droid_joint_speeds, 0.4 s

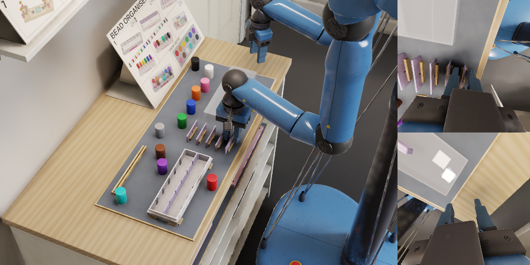R joints 0 -4 112 0 -108 -45, 404 -216 81, 0 0 -100, 70 -71 0, 46. L joints -15 -11 110 0 -99 -75, 360 139 35, 0 0 -100, -100 0 0, 22. Torso joints 763. Base. Camera -40 1305 1344, 28 -63 -72, -92 -40 -1

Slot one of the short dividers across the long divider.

[0.00, 0.00, 0.00, 0.00, 0.00, 0.00, 0.51, 0.00, 0.00, 0.00, 0.00, 0.00, 0.00, 1.00, 0.000, 0.000, 0.000, 0.000]
